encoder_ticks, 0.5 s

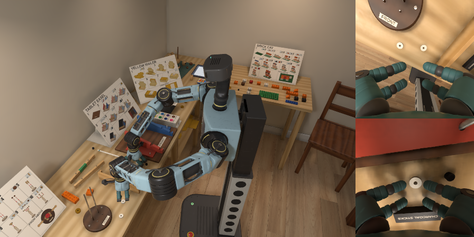R joints 81 4 -119 62 97 -61 -100, 505 -18 -2, -1 0 -100, -93 37 0, 27, tips 19 -21 109, 19 22 109, -19 22 109, -19 -21 109. L joints 106 50 -127 98 97 -65 145, 487 268 111, 0 0 -100, 23 -97 0, 26, tips 19 21 109, 19 -21 109, -19 -21 109, -19 22 109. Torso joints 713. Base. Camera 169 980 1212, 6 -77 -64, -100 -9 1
2975,2092,699,2750,3146,1358,913,27,19,-21,109,19,22,109,-19,22,109,-19,-21,109,3254,2621,608,3159,3157,1310,3703,26,19,21,109,19,-21,109,-19,-21,109,-19,22,109,713,0,0,2048

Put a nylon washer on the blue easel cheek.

2969,2089,698,2745,3142,1364,913,18,19,-16,109,19,17,109,-19,17,109,-19,-16,109,3254,2621,608,3158,3157,1310,3703,26,19,21,108,19,-21,109,-19,-22,109,-19,21,108,713,0,0,2048
